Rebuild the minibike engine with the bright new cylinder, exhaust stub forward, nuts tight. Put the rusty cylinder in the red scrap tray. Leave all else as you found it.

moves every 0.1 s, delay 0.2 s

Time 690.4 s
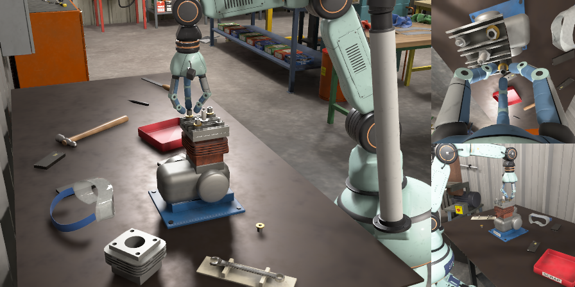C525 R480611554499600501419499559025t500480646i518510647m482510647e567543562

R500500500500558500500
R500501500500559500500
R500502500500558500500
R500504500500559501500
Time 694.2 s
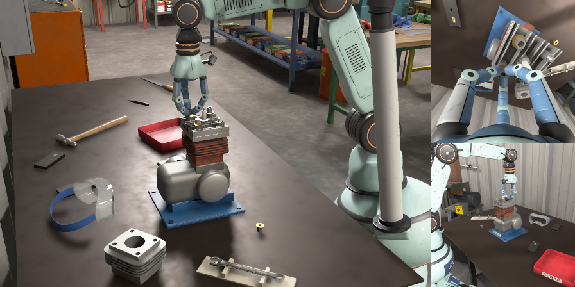C525 R480613554500600500539500408007t500488646i510506646m490506646e567544562

R500499500500440500500
R500499500500446500500t500510495i486492492m515493492
R500499500500465500500t500503498i495497497m505497497
R500499500500488500500t500499500i501500500m499500500
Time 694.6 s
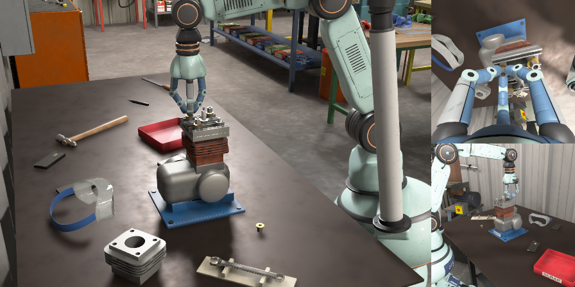C525 R480613554500600501596501472007t500488646i510506646m490506646e567544562

Rt500497500i503501500m497501500
R500500500t500495500i504502500m496503500
Rt500493500i506503500m494504500
hold
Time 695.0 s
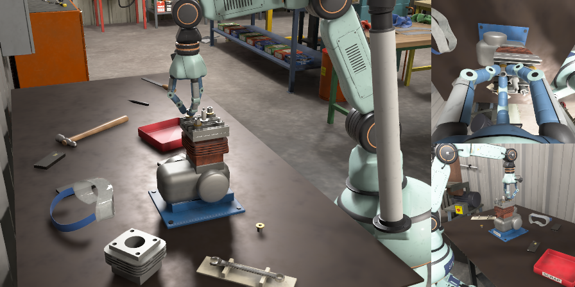C525 R480613554500600501600500492012t500486646i512507646m488507646e567544562

hold
hold
hold
hold
R500498500500525500500
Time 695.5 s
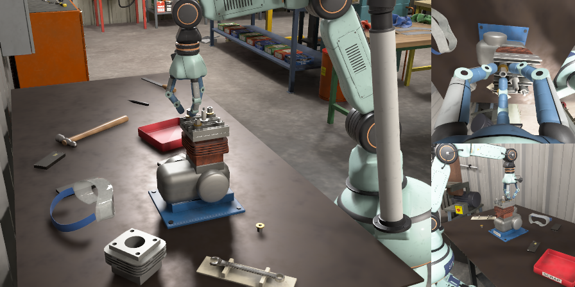C525 R480613554500600501600501492025t500479646i518510646m482510647e567544562

R500495500500549500500
R500495500500558500500
R500497500500559500500
R500499500500558500500
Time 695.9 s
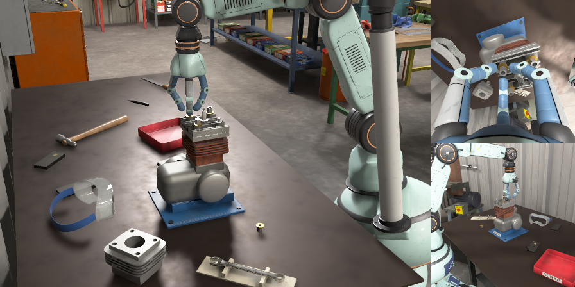C525 R480612554500600501585501447025t500479646i518510646m482510647e567544562

R500500500500559500500
R500500500500558500500
R500500500500559500500
R500501500500560500500i500502501
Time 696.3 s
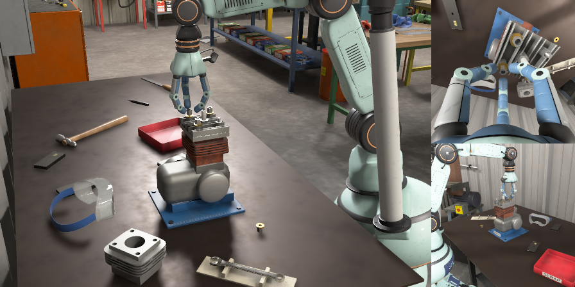C525 R480611554499600501514501401025t500479646i518509646m482510647e567543562

R500500500500560500500
R500500500500559500500
R500500500500558500500
R500500500500558500500
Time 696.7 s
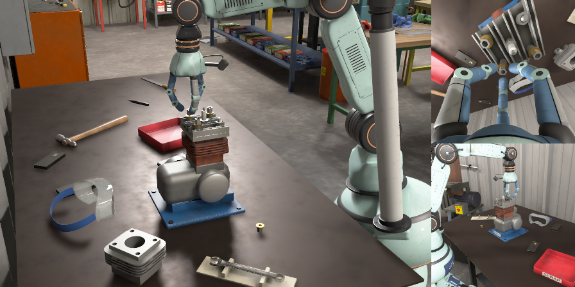C525 R480611554499600501431500428025t500479646i518510647m482510647e567543562

R500500500500559500500
R500500500500560500500
R500500500500559500500
R500500500500559501500
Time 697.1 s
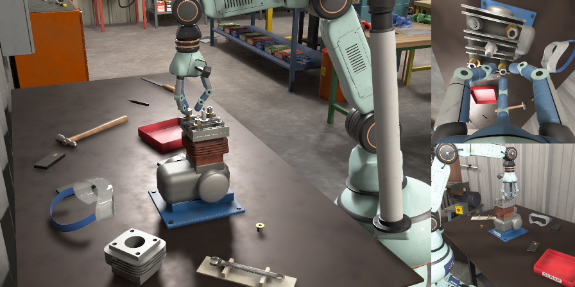C525 R480611554500600501400500507025t500479646i518510647m482510647e567543562

R500500500500559501500
R500500500500559500500
R500500500500559500500
R500501500500559500500
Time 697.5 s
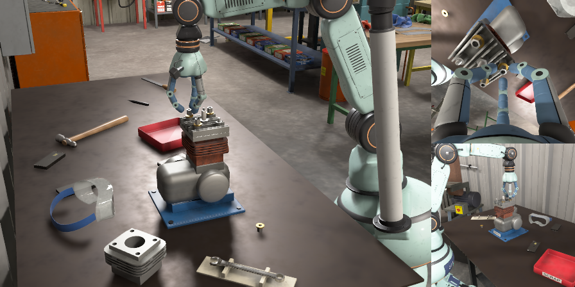C525 R480611554499600501442499582025t500479646i518510647m482510647e567543562

R500502500500558500500
R500504500500559500500
R500505500500555500500t500504501i495497500m504498500
R500503500500535501500
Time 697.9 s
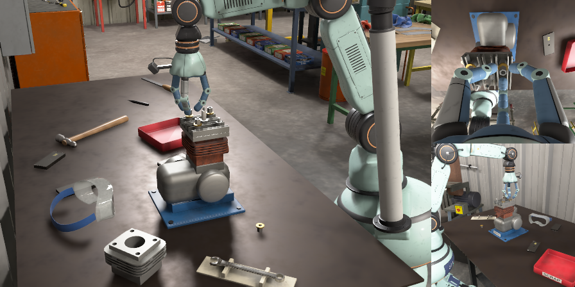C525 R480612554500600501527499596025t500479646i518510647m482510647e566544562

R500501500500512501500t500504500m504498500
R500500500500502500500t500506500i496497500m504497500
R500500500t500502499i498499499m501499499
Rt500507497i492495496m508495496
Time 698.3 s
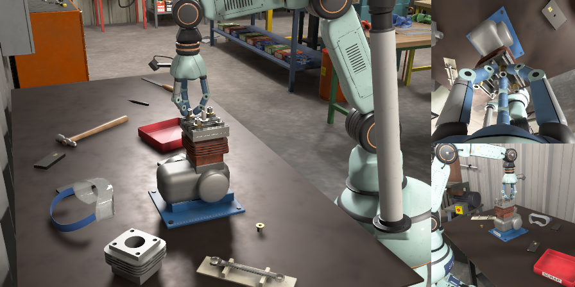C525 R480613554499600501564500577015t500484647i513508647m486508647e567544562

Rt500514493i482490489m517490490
Rt500515493i481489488m519490489
hold
hold
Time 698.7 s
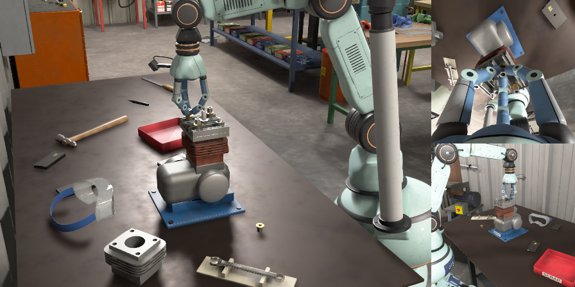C525 R480613554500600501564500577008t500488645i510506646m490506645e567544562

R500499500500475500500m516490490
R500499500500451500500
R500499500500441500500
R501499500500442500500t500515492i481488487m520490488
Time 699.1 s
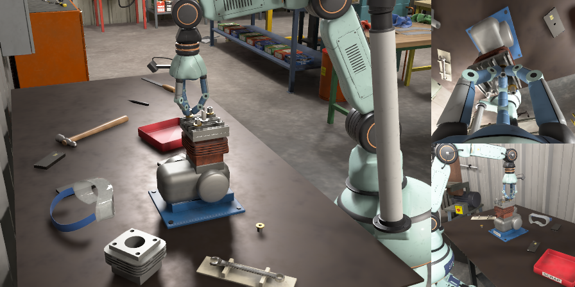C525 R480613554500600501532499595008t500488646i509506646m489505645e567544562

R501499500500442500500t500516490i480487485m522489485
R501499500500440500500t500517490i479486484
R500499500500441500500t500516491i479486485
R500499500500441500500
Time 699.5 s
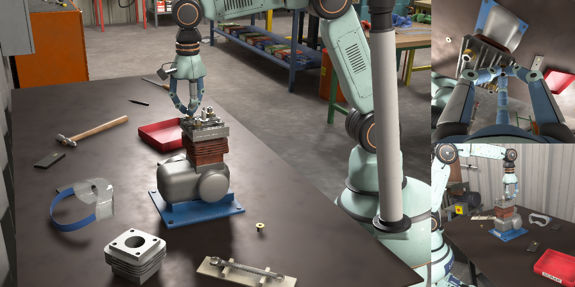C525 R480613554499600501447499585007t500489645i509506646m489505645e567543562

R500499500500442500500m521490486
R500499500500442500500
R500499500500442500500i480487486
R500499500500441500500
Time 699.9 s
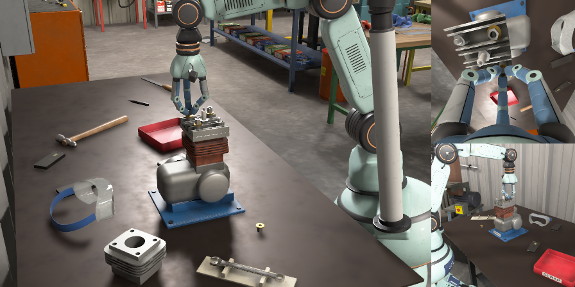C525 R480613554499600501403499524007t500488646i509506646m489505645e567543562

R500500500501441500500t500515492i481487487m520491487
R500500500501442500500
R500499500500441500500i482487487
R500500500500441499500t500514492i482488487m519491488
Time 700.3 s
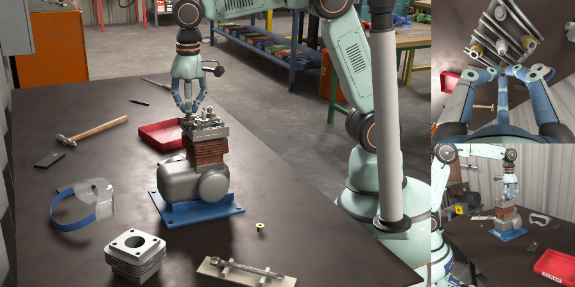C525 R480613554499600501420500440007t500488646i509506646m489505645e567543562

R500500500500441500500
R500500500500442500500i483488488m518492489
R500500500500441500500
R500500500501440500500
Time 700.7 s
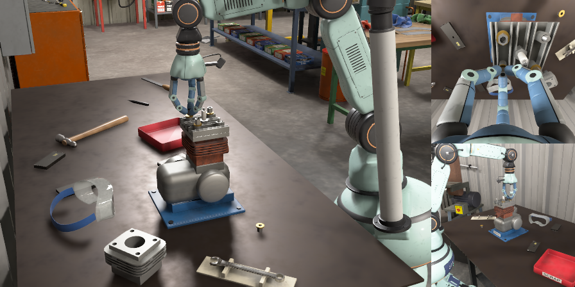C525 R480613554499600500496500400007t500488646i509506646m489505645e567543562

R500500500500441500500
R500500500500441500500
R500500500500442500500
R500500500500445500500t500510495i487491492m514494492
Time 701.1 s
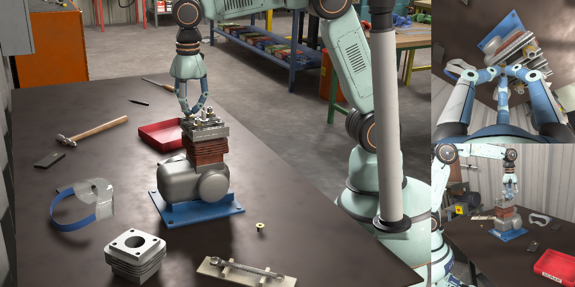C525 R480613554500600501582501442007t500488646i509506646m489506645e567543562

R500500500500466500500t500504499i495497498m505498498
R500500500500488500500t500499500i501500500m499501500
Rt500497500i503501500m497502500
R500500500500500500500t500495499i504502499m496503499
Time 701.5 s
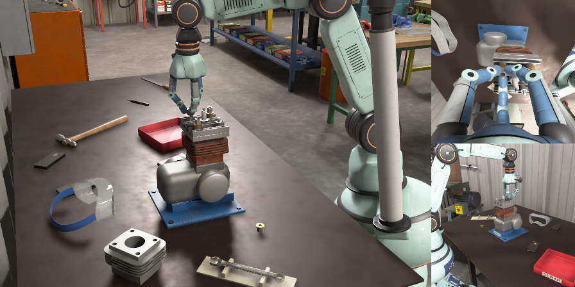C525 R480613554500600501600500491009t500487646i510506647m489506646e567544562

Rt500493500i507504500m494504500
Rm496503501
Rt500497501
Rm499501501
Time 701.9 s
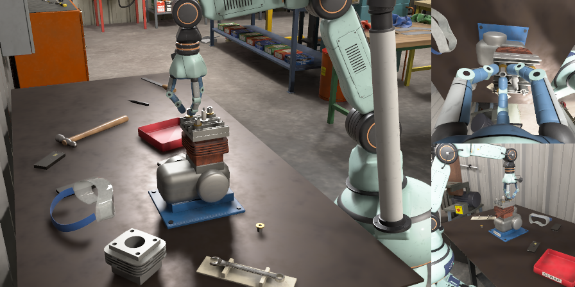C525 R480613554500600501600500492020t500481646i515509646m484509645e567544562

hold
hold
R500498500500523500500
R500496500500547500500
R500496500500556500500
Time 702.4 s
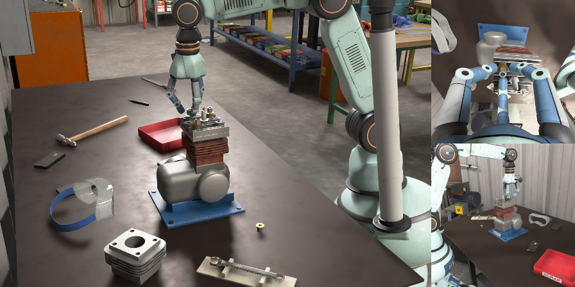C525 R480613554500600501599500487025t500480647i518511647m482510647e567544562

R500497500500557500500
R500498500500557500500
R500499499500557500500
R500500499500556500500
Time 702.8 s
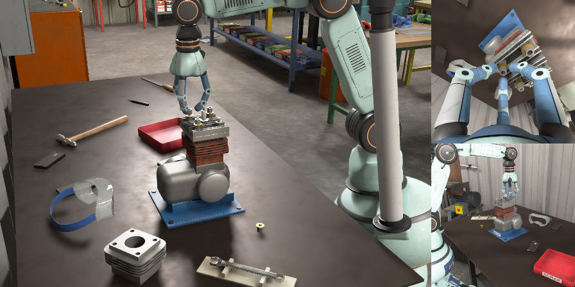C525 R480611554499600500547501412025t500480647i518511647m482510647e567543562

R500501500500556500500
R500501500500557500500i500501500
R500500500500558500500
R500500500500557500500
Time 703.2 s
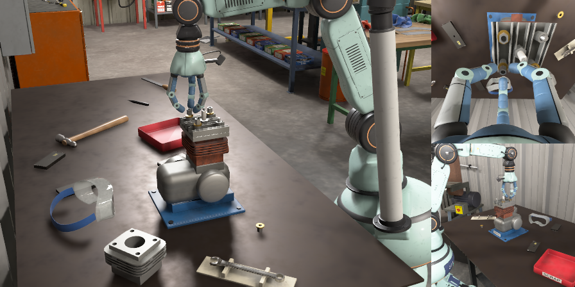C525 R480611554499600501466500406025t500480647i518510646m482510647e567543562

R500500500500556500500
R500500500500556500500
R500500500500556500500
R500500500500558500500
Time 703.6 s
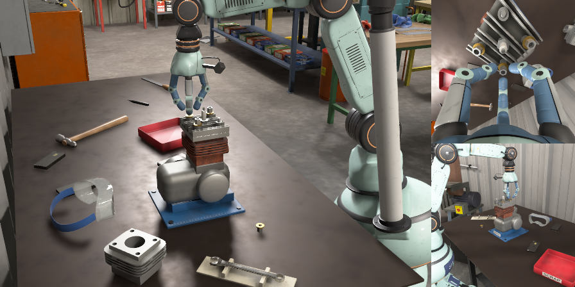C525 R480611554499600501411500455025t500480647i518510646m482510647e567543562

R500500500500558500500
R500501500500557500500
R500502500500557501500
R500504500500558501500
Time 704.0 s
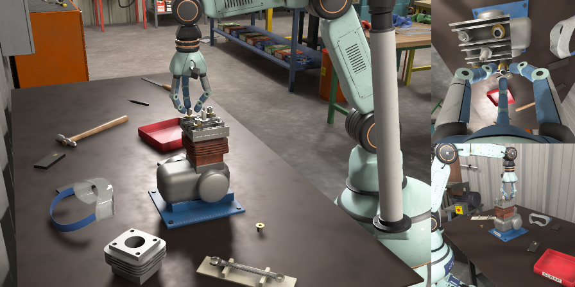C525 R480611554500600501412499547025t500480647i518510646m482510647e567544562

R500504500500553500500t500505500i496498500m504498500
R500503500500532500500
R500501500500512500500t500505500i496498500m504497500
R500500500t500505500i496497500m505497500
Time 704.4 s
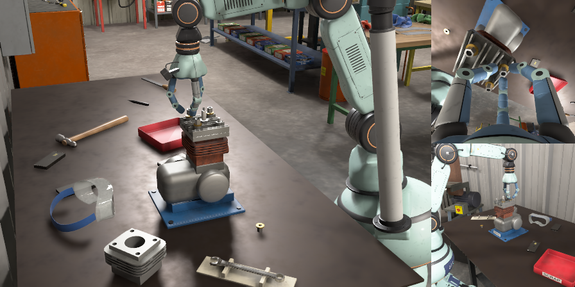C525 R480613554500600501461499592022t500482647i517510647m484509647e567544562

Ri496497500
Rt500505498i494496497m507496497
Rt500512494i486492492m514492491
Rt500514492i483490489m518490488
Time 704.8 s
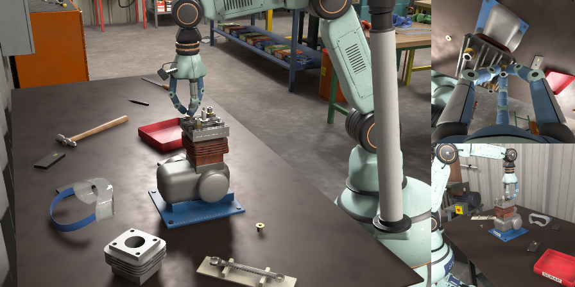C525 R480613554500600501465499594009t500488646i511506646m489506646e567544562

Rt500512493i485492491m515491490
Rt500512493i485492490m515491490
Rt500513493i484491490m516490489
Rt500514492i483490488m518489488
Rt500515492i482489488m519489487
hold
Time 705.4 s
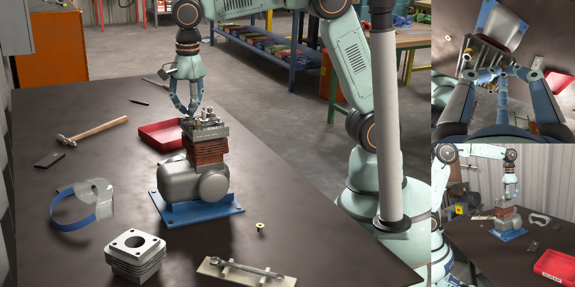C525 R480613554500600501465499594008t500489646i510506645m490506646e567544562

R500498500
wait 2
R500498500500476500500
R500498500500453500500
R500498500500444500500
R500500500500443500500
R500501500500442500500i483490489m518490488
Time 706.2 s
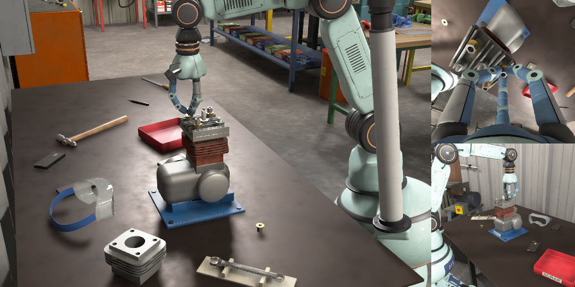C525 R480612554499600501428499570007t500489646i510506645m490505646e567543562

R500500500500442500500
R500500500500444499500
R500500500500444499500
R500501500500443500500
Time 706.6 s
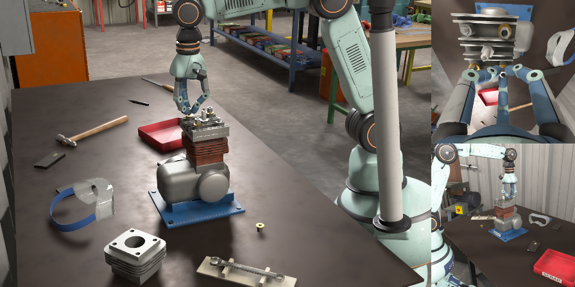C525 R480612554499600501400499501007t500489646i510506645m490506646e567543562

R500500500500442500500
R500500500500443500500
R500500500500444500500
R500500500500443500500
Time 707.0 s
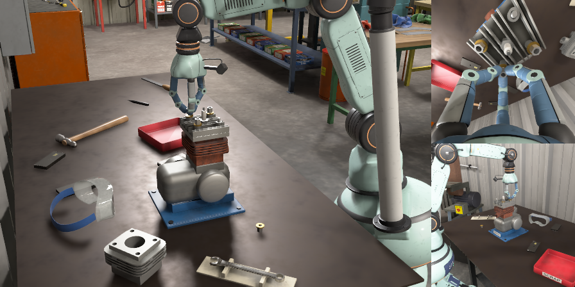C525 R480612554499600501434500425007t500489646i510506645m490506646e567543562

R500500500500443500500
R500500500500443500500
R500500500500443500500
R500500500501444500500
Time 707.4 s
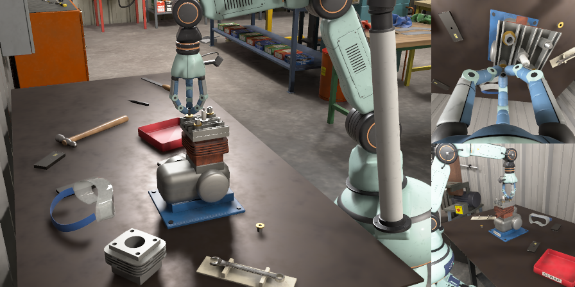C525 R480612554499600500512500401007t500489646i510506645m490506646e567543562

R500499500501442500500
R500499500500443500500
R500498500499448500500
R500498500500468500500
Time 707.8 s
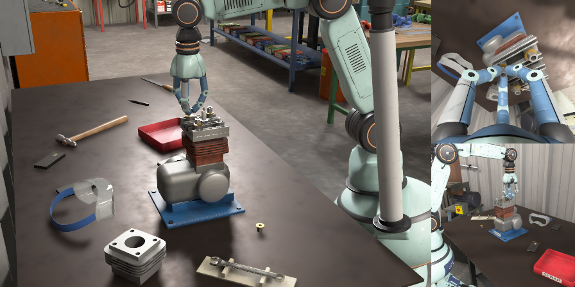C525 R480612554500600501583501445007t500489646i510506645m490506646e567544562

R500497500500488500500
hold
hold
hold
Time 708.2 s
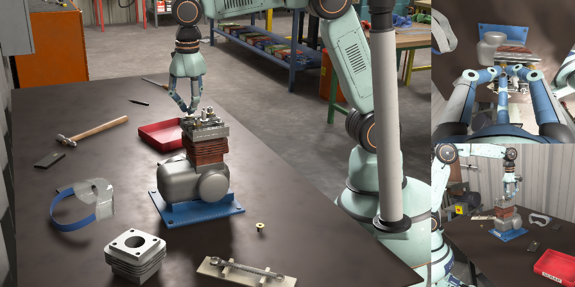C525 R480611554500600500600500492007t500489646i510506645m490506646e567544562

hold
hold
R500501500
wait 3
R500497500
